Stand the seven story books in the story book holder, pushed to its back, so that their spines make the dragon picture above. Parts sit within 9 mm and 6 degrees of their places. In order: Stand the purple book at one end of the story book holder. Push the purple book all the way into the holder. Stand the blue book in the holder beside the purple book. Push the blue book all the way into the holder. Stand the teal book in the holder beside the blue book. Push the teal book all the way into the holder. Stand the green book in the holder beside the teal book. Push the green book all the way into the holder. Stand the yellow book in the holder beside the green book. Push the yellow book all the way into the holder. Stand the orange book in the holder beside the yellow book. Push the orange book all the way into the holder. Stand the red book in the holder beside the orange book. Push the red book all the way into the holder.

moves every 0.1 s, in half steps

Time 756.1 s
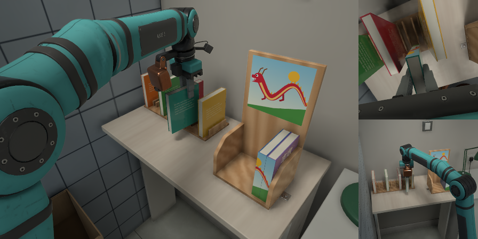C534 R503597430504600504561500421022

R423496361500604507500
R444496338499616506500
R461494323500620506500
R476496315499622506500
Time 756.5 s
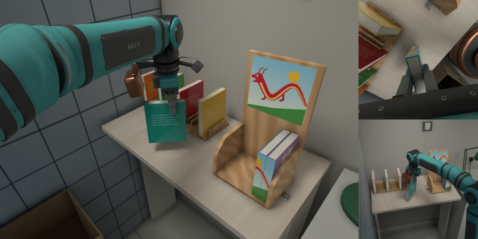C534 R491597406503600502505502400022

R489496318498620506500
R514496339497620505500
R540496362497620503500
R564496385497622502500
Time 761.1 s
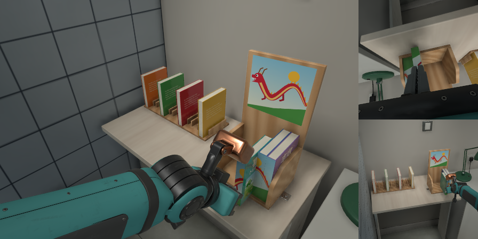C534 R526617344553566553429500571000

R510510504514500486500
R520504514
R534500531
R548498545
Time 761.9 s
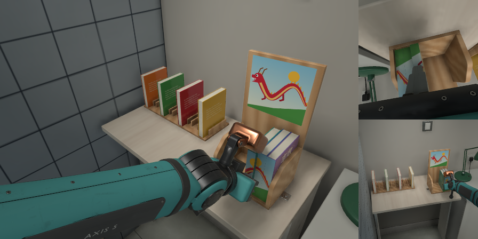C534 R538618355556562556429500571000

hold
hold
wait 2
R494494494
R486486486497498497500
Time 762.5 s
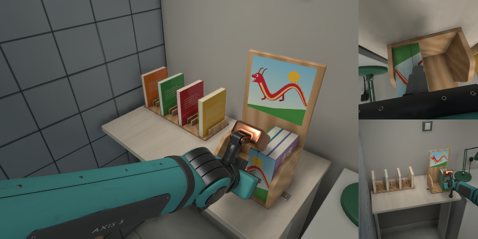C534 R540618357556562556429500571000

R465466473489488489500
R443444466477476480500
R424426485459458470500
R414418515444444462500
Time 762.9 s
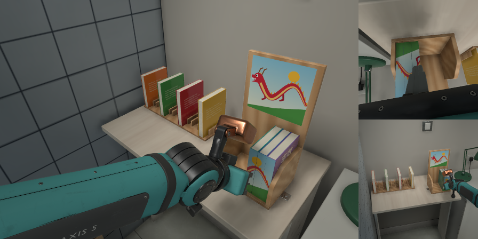C534 R532611353555563555422514561000

R408416555431432461500
R400416581426426462540
R395420599424422468500
R389428605426418473500
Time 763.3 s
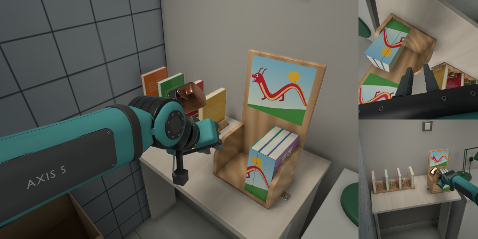C534 R515597364549573548414550513034

R387446608426414479500
R386466608429408482500
R388484609432404484500
R396496615437402488500
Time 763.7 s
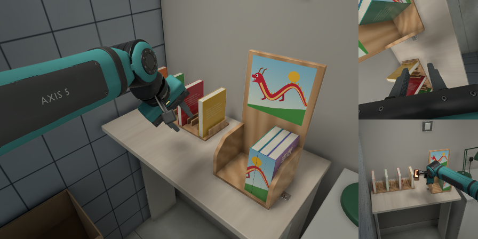C534 R497590382537585536431552449040

R413500630442402491500
R434504647445402496500
R461504662451406498500
R481504669458410503500
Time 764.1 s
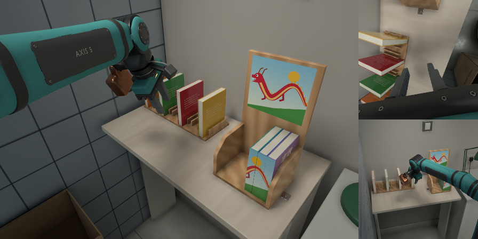C534 R485590405525594523476529408040

R494502671462412506500
R500502671467414506500
R502504672470414508500
R505506672473416507500
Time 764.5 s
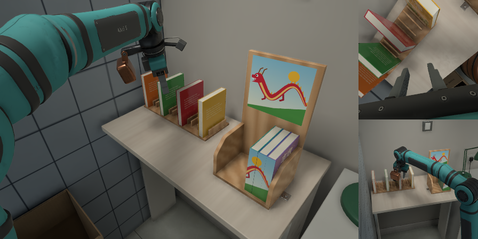C534 R484590431514598513518511402040

R508512671478420507500
R512516668484426507500
R520520649490444506500
R528520626495462504500
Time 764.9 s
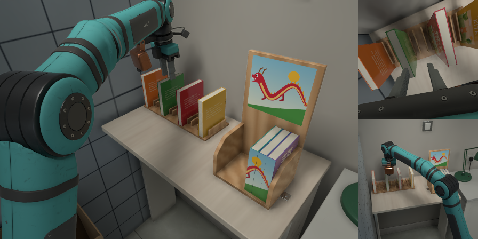C534 R486593462505600504563500422040

R527514584
R518508549
R508502518
hold
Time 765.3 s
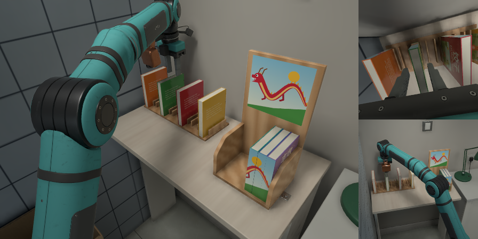C534 R490595474503600503569500428040

hold
R500498500
hold
hold
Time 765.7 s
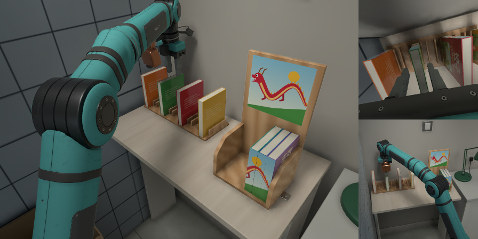C534 R490595474504600504569500428040

R499514499
R499534499
R499552499
R498558496
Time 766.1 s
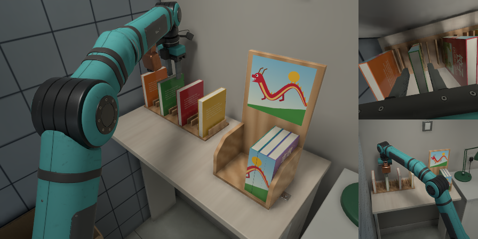C534 R490600474504600504569500428040

R498544496
R498526496500500500460
hold
R499500499
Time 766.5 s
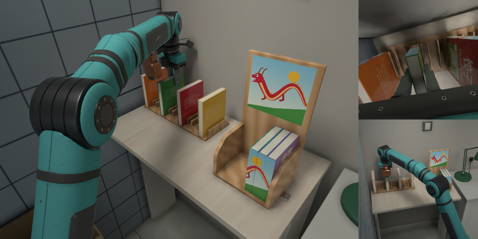C534 R490606474504600504569500428022

hold
R499496499
R497490497
R494482494
R481462482
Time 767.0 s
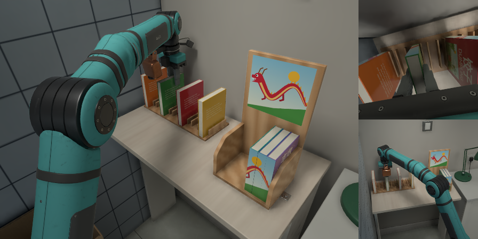C534 R490606474504600503569500428022

R464444463
R439444436500502500500
R421454411500508500500
R421472386501526501500
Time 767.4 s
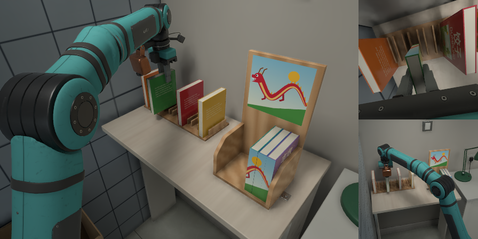C534 R482599466504600504568500427022

R433484364500550503500
R456492346500574506500
R479496333500588507500
R492496328499596506500
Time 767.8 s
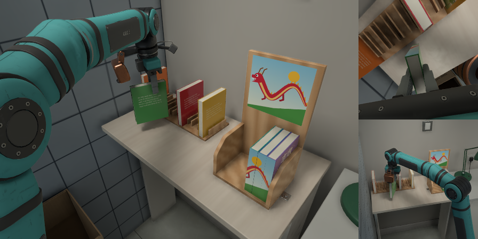C534 R473597442503600503537502407022

R500494323500596506500
R501494325499596504500
R504494326500596504500
R508496325498598504500
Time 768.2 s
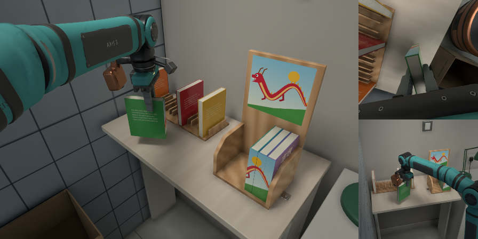C534 R474597408501600502474502403022

R512496327497600505500
R532496335497606503500
R553496346497610504500
R578496363497616502500
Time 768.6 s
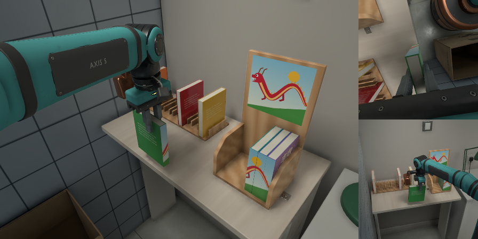C534 R478597384500600500428500430022

R595496375496618501500
R608502385494618501500
R613508390496618500500
R617516393494618499500
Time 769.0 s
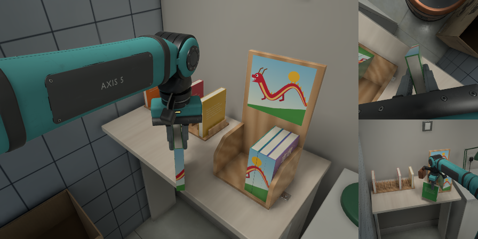C534 R498599361497600498400497502022

R615524400494616498500
R607526412494610499500
R590524429495598497500
R563516450495572498500
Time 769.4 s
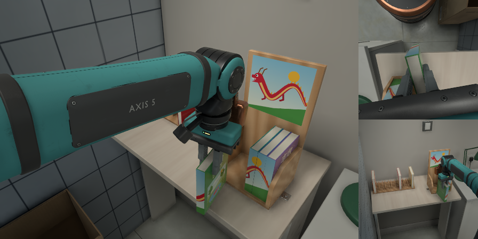C534 R515603347496600497420499561022

R538508470496544498500
R518500487499520498500
hold
R501496499
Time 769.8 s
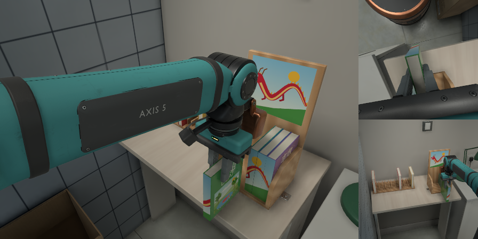C534 R518604345496600496430500571022

hold
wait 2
R501496501
R507496507
R523496520
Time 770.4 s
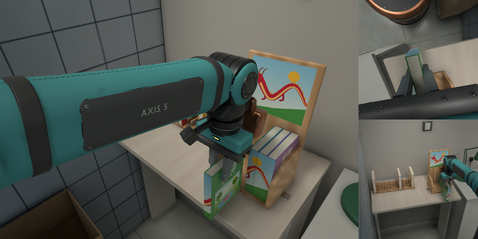C534 R519604345496600496429500571022

R537496534
R552500544499500499500
R558502549499500496500
R557506548
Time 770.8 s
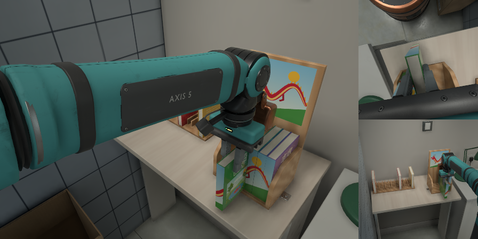C534 R528605353497600496429501571022

R551504545
R537500534
R524498521
hold
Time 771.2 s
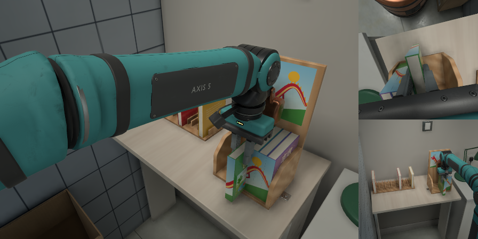C534 R534606359497600496429501571022

R503498500499502499512
hold
hold
hold
R497498497
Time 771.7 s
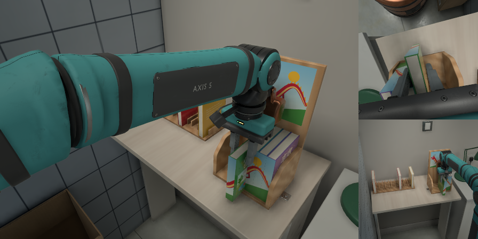C534 R534606359497600495430502571034

R489498489504500496500
R477498478511500489500
R460500461524498476500
R447502445536498466500
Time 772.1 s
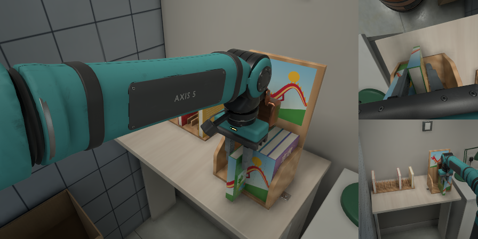C534 R530606355505600503430502571034

R443510441548500454500
R453526451558500445500
R467542468565500437500
R483552483566498436500
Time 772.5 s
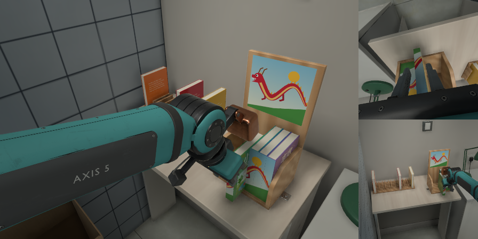C534 R523610348531590530430501571034

R491550492562500440466
R497538497546500453500
R500524500531500469500
R506512506515500484500
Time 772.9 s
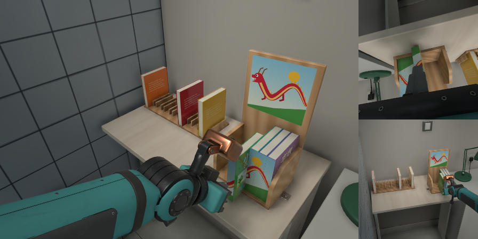C534 R522618348555563554430500571000

R516504513
R531500528
R547500543
R559500555
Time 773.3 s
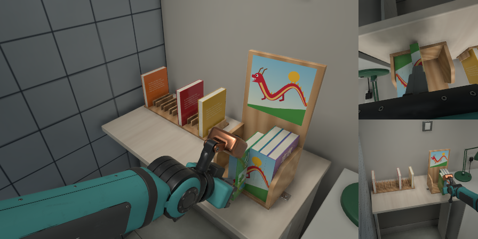C534 R528618353556562555430500571000

R561498557
R550498546
R533498529
R517498514
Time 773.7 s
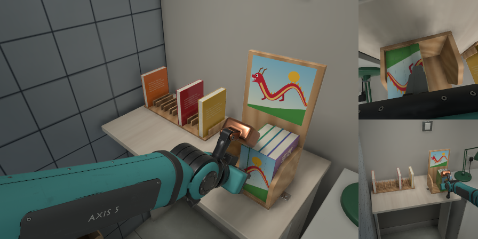C534 R535618360556562555430500571000

hold
hold
hold
R494494494501498499500
R486484486499496496500
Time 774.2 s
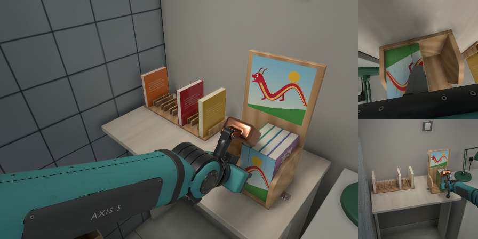C534 R536618361556562555430500571000

R464464471487486487500
R448444462475472477500
R432426476452452465500
R429418501436436458540
